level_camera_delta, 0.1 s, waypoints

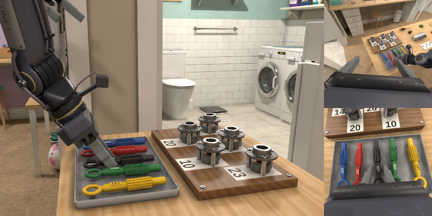R -110 265 612, 53 84 14, 26 0 -96, 32. L -240 -30 836, 77 62 -17, -23 2 -97, 110. Camera 288, 0 24 97, 100 -1 0

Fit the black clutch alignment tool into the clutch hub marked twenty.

R500500500500500500468 L500500500500500500500
